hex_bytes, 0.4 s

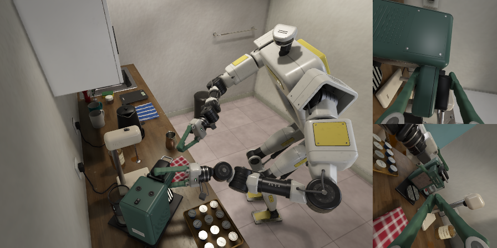R -42 722 758, -59 18 -79, -37 -92 7, 0. L -122 709 574, -99 0 -12, 0 -100 -1, 74. Camera 916, -1 61 79, 100 2 0

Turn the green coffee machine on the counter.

800800800800800800FF97917FC76A7FE81D7F0774
